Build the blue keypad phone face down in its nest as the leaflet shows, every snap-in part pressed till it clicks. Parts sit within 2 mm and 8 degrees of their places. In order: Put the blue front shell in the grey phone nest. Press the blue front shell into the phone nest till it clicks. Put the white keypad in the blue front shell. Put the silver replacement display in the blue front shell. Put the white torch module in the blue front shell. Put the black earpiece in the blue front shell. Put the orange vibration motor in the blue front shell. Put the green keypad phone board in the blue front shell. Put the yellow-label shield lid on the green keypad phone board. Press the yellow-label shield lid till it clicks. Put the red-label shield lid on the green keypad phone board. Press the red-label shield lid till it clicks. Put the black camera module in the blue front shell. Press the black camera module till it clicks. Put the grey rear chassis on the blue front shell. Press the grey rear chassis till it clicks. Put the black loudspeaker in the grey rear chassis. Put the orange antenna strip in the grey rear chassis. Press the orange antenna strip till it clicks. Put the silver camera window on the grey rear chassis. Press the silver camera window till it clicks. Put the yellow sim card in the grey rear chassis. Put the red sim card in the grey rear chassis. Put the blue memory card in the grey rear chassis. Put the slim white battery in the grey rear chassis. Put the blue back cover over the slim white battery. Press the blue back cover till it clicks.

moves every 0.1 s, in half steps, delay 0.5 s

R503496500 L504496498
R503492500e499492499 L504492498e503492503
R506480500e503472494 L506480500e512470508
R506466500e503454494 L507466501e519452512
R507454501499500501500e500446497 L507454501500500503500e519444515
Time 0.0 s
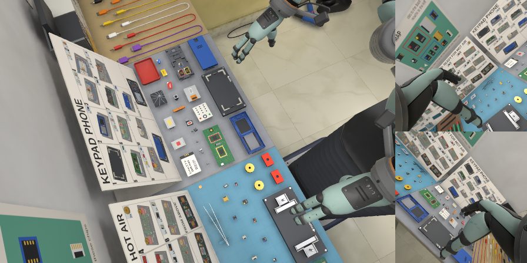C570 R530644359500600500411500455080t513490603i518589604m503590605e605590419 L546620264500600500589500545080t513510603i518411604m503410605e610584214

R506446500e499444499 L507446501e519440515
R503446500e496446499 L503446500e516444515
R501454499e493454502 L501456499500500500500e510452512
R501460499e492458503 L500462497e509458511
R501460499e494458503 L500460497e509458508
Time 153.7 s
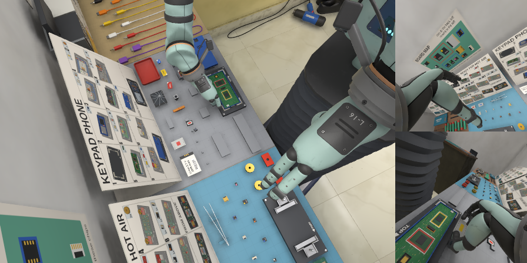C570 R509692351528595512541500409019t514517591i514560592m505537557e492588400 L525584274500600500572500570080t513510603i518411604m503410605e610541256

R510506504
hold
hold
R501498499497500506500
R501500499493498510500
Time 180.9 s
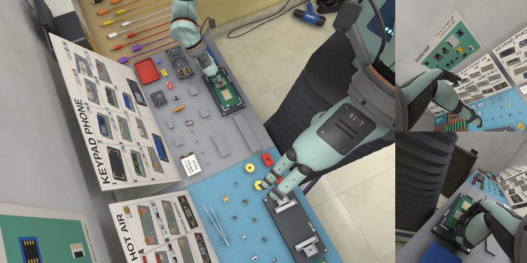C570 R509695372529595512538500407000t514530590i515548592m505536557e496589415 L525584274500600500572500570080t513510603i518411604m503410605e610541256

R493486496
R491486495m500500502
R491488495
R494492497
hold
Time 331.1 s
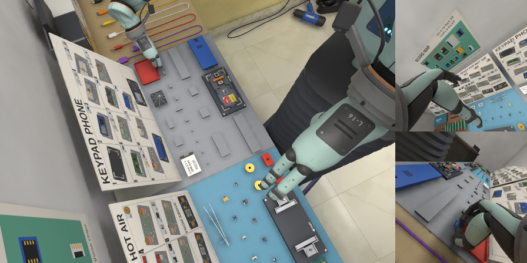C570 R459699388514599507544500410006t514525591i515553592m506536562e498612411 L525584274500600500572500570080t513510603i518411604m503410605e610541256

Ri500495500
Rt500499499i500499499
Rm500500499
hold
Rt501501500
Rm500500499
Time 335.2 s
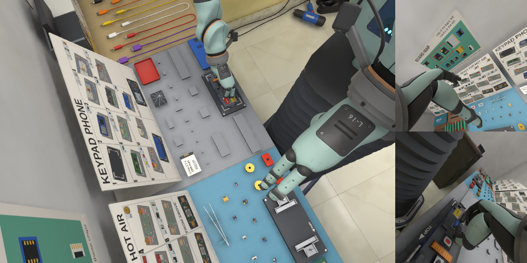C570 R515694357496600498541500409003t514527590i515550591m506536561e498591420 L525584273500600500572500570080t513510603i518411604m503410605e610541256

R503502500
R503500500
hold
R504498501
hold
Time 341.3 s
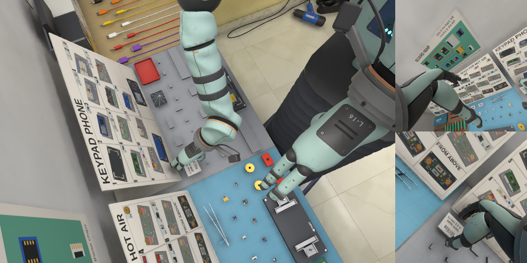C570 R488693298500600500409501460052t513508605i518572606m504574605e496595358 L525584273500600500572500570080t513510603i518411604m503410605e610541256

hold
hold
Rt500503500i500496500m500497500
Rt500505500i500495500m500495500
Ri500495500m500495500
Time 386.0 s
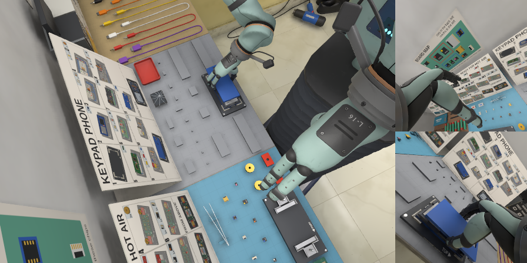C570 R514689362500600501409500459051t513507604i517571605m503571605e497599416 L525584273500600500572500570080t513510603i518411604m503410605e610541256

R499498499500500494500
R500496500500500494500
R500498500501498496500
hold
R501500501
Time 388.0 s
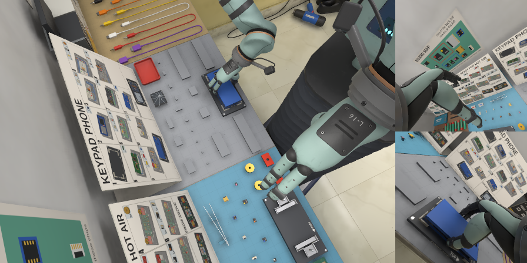C570 R514692359500600501409500459051t511507604i518571605m503571605e496603413 L525584273500600500572500570080t513510603i518411604m503410605e610541256

Rt500495500i500506500m500506500
Rt501495500
Rt501497500
hold
R503496500
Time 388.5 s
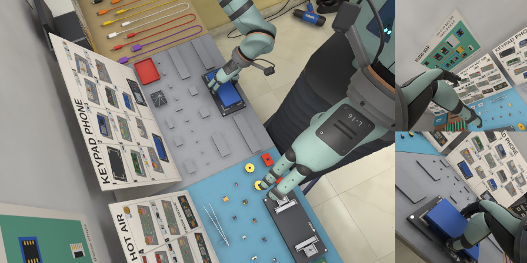C570 R514692360499600501409500459056t511504604i518573605m503574605e496604413 L525584273500600500572500570080t513510603i518411604m503410605e609541256

R503488500
R503480500
R503476500t501500500
R503476500
hold
R503494500
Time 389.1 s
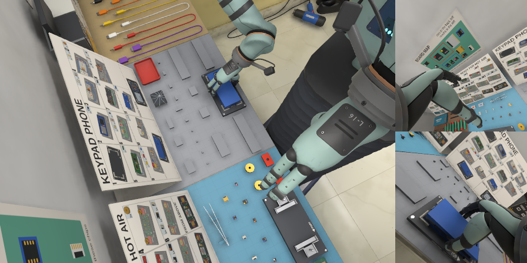C570 R514692360499600501409500459065t512500604i518578605m503579605e496604413 L525584273500600500572500570080t513510603i518411604m503410605e610541256

hold
hold
R495502517e500486508
R487506535499500499500
R489514530
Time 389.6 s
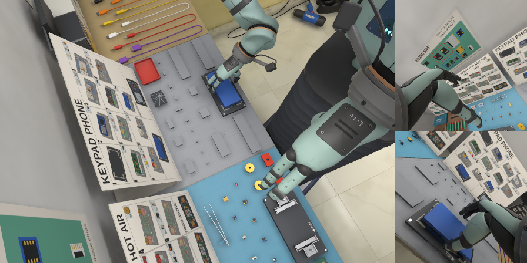C570 R514688360499600501409500459065t513500604i518578605m503579605e496601415 L525584274500600500572500570080t513510603i518411604m503410605e610541256

R494522519
R499514510
R503502503
R507498501
hold
R506496503
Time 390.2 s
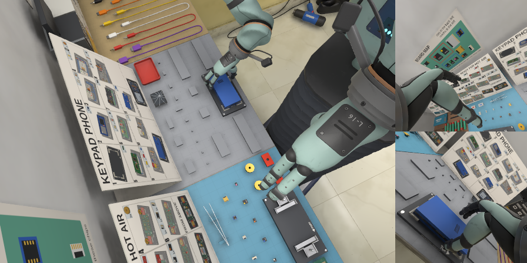C570 R512690365500600500409500459065t513500604i518578605m503579605e498598418 L525584274500600500572500570080t513510603i518411604m503410605e610541256

R507496504
hold
hold
hold
R500496497
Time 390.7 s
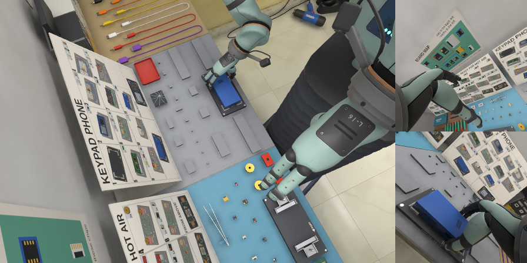C570 R512692366500600500409500459065t513500604i518578605m503579605e498599418 L525584273500600500572500570080t513510603i518411604m503410605e610541256

R498494496
R499490499
R499486499t500504500i500498500m500497500
R501486496t500510500i500492500m500491500
R505486494t500513500i500488500m500488500
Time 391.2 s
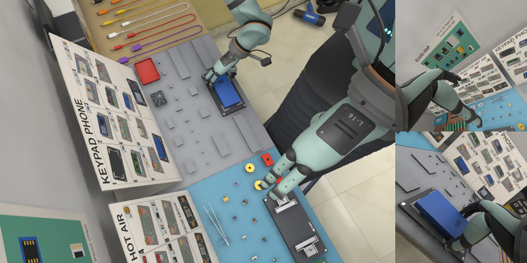C570 R513692366500600500409500459065t513500604i518578605m503579605e498600419 L525584274500600500572500570080t513510603i518411604m503410605e610541256

R508488491t500505500i500489500m500490500
R509492484t500504500i500495500m500495500
R510496480t500501500i500499500m501500500
R513498480t500507500i500497500m500499500
R512496484t500502500i500499500
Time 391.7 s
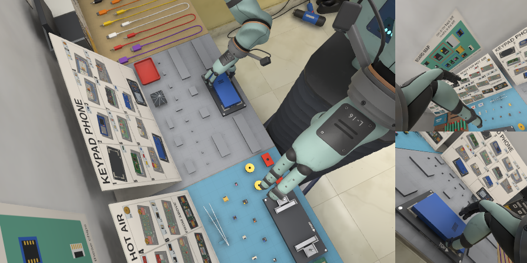C570 R512690365500600500409500459054t513507604i518573605m503573605e498598419 L525584274500600500572500570080t513510603i518411604m503410605e610541256

R508496488t500505500i500495500m500497500
R505502494t500499500i500501500m500499500
R504504498i500501500
R503504500e497500492
R500502500
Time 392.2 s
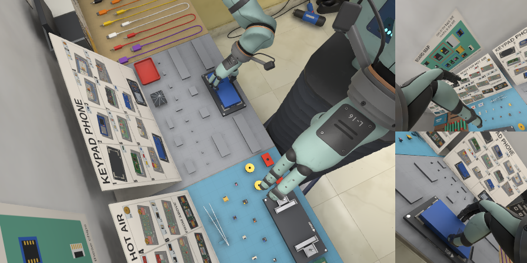C570 R514689361500600500409500459037t513515604i518564606m503566605e497601415 L525584273500600500572500570080t513510603i518411604m503410605e610541256

hold
R500502500
R500506500
R501510501i500502500
R501514501
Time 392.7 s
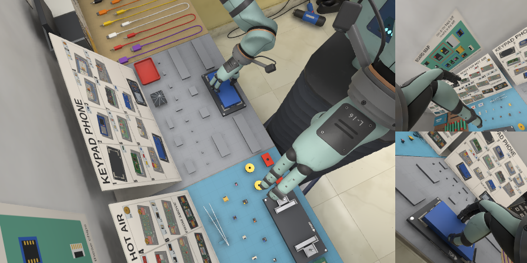C570 R515690360500600500409500459037t513514604i518564605m503564605e496602414 L525584274500600500572500570080t513510603i518411604m503410605e610541256

R501518501i500503500
R501520501
R501524501i500503501
Rt501501501i500503501m501501501
R500522503
R500514503i501503501
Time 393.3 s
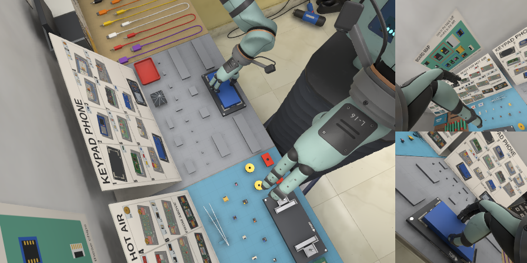C570 R514690359500600500409500459038t513513604i518563605m503564605e496602414 L525584273500600500572500570080t513510603i518411604m503410605e609541256

R500506503t501498501i501506501m501503502
R501498501
R501490501t501496500i500507500m500504501
R503480500t500496500m500506501
R506474500i500500499m500503500
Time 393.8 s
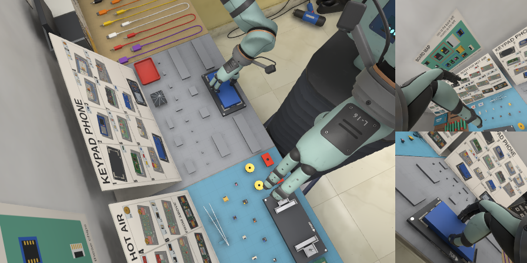C570 R515690359500600500409500459037t512514604i517564605m503565605e496602414 L526584274500600500572500570080t513510603i518411604m503410605e609541256

R506482500i500498500m500500499
R504492501
hold
hold
hold
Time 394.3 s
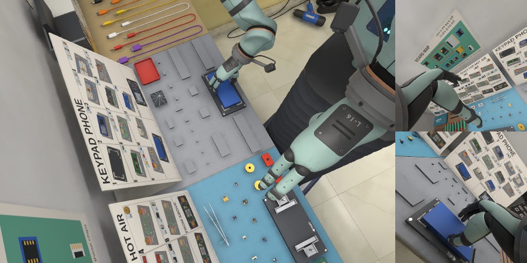C570 R514688360500600500409500459046t513511605i518571605m504569606e497601415 L524584273500600500572500570080t513510603i518411604m503410605e609541256

hold
R487492502500488500500t500494500i500506500m499507500
R471484506500478500500t500488500i500512500m499512500
R457476520500470500500
R448468536500466500500t500494499m500506500
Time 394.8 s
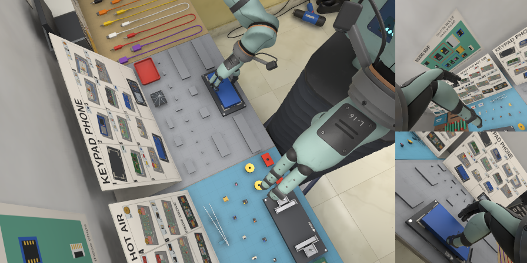C570 R515686360500600500409500459046t513510605i518569605m504569605e497600415 L525584273500600500572500570080t513510603i518411604m503410605e610541256

R446458554499466501500
R448452569499468501500
R448452572500470500500
R451454569499470499500
R463464553499476499500
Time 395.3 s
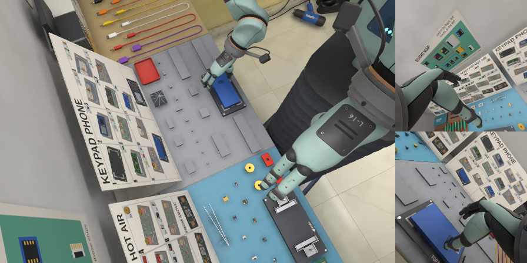C570 R508684362500600500416500446066t513500605i518579606m503579605e499590422 L525584273500600500572500570080t513510603i518411604m503410605e610541256

R478476534500486500500
R489486515500494500500
hold
hold
hold
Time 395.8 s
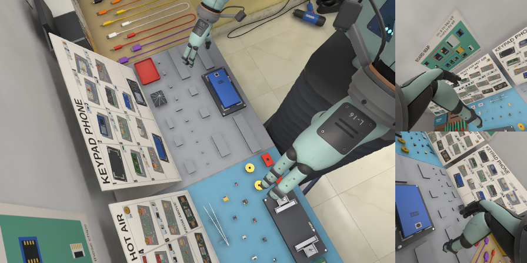C570 R493672380500600500436500423069t513498604i518581605m503581606e518570441 L525584274500600500572500570080t513510603i518411604m503410605e610541256

R503496500
hold
hold
hold
hold
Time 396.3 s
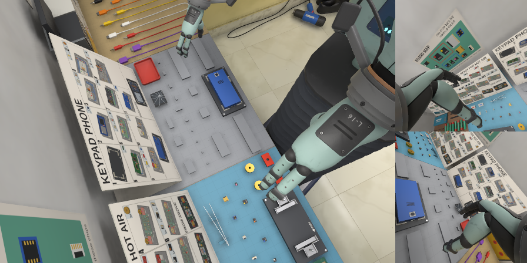C570 R490670384500600500442500419070t513498604i518581605m503581606e522567443 L525584273500600500572500570080t513510603i518411604m503410605e610541256

hold
hold
hold
hold
hold
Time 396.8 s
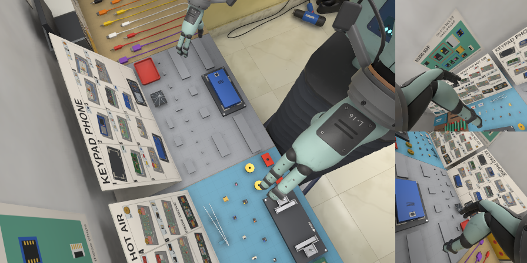C570 R490669384500600500442500419070t513498604i518581605m503581606e522567443 L525584273500600500572500570080t513510603i518411604m503410605e610541256

hold
hold
hold
hold
hold
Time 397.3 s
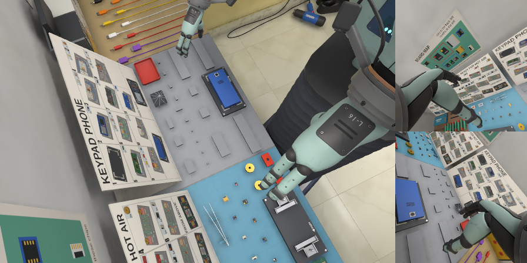C570 R490669384500600500442500419070t513498604i518581605m503581606e522567443 L525584273500600500572500570080t513510603i518411604m503410605e610541256

done
